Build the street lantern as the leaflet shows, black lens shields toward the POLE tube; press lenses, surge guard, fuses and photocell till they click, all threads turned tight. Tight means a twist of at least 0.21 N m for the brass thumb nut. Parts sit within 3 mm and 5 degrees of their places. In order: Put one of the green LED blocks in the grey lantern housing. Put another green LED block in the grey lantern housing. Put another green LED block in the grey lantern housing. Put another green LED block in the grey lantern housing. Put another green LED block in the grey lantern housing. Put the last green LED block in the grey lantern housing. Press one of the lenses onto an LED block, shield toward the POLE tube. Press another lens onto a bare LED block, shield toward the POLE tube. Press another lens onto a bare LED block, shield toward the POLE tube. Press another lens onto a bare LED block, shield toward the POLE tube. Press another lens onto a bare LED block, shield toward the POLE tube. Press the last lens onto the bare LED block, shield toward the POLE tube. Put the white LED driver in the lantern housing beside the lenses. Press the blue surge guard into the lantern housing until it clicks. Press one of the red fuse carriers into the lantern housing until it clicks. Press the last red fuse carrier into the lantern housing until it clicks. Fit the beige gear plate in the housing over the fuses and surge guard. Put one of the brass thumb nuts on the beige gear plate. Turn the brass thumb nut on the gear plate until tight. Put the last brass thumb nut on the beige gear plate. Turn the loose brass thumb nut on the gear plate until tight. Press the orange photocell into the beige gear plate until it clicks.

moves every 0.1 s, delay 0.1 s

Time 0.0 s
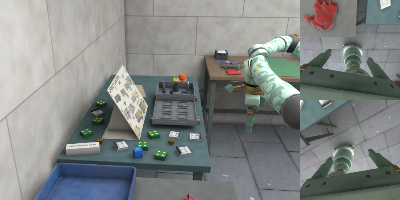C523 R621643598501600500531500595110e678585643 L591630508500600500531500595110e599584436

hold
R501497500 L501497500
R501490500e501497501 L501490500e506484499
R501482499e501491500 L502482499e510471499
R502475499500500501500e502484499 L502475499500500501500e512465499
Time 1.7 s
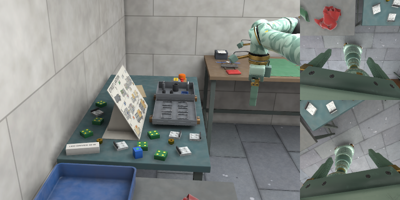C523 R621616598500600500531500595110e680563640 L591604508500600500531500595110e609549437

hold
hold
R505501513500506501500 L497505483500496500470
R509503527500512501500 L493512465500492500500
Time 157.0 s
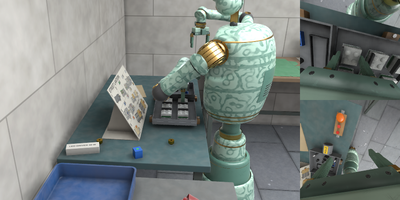C523 R583622781500600500590500543110e654574771 L546678677500600500492500400055e513640615

L500512499
L500513499
L501512499
L501507499
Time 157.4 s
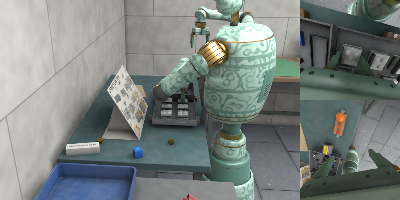C523 R583622781500600500590500543110e654574771 L546679677500600500492500400055e513641615

L501503499
L501500499
L501498499
Le501501500
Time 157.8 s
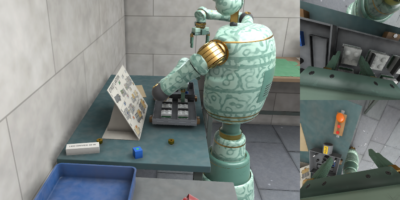C523 R583622781500600500591500543110e654574771 L546679677500600500492500400055e513640615

hold
hold
L501498499500500500515
hold
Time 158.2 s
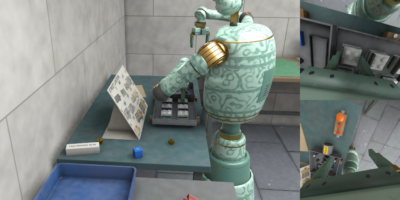C523 R583622781500600500590500543110e654574771 L547679677500600500492500400070e513641615

hold
hold
L499497500
L500486499
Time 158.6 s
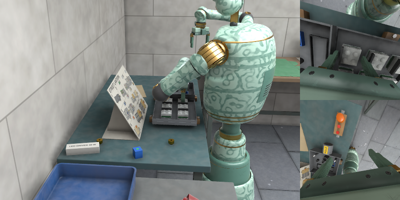C523 R583622781500600500590500543110e654574771 L547678677500600500492500400070e513640615

L499473499
L492464495500499500500
L482459490500498501505e474463499
L471460482500498502500e473464486
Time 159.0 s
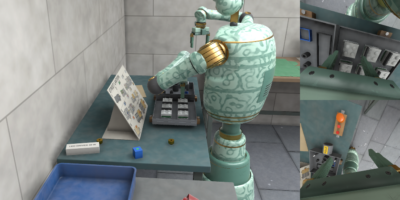C523 R583622781500600500590500543110e654574771 L543664675499600501493500400075e504628617

L464465476499498502500e475467474
L459469473499498502500e478470465
L457471472500498502500e483473461
L456473471500498503500e486475458
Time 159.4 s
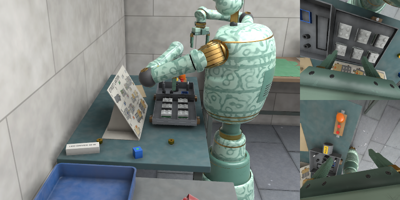C523 R583622781500600500590500543110e654574771 L528651665497600501496500400075e495616604

L456474470499498503500
L456475469499498503500e492471456
L457477469500498502500
L456477468500498502500
